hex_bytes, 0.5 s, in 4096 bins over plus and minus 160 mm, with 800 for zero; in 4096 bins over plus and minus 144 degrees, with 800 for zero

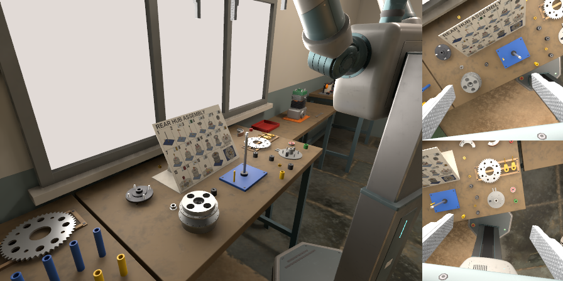R 371 -127 1190, 0 100 0, 87 0 49, 128. L 17 -70 888, 0 100 0, 87 0 49, 128. Base. Camera 579, 0 40 92, 100 -1 0

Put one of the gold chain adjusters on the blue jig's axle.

8047ED8018008008000008037EE8078008008000006A8E2E846
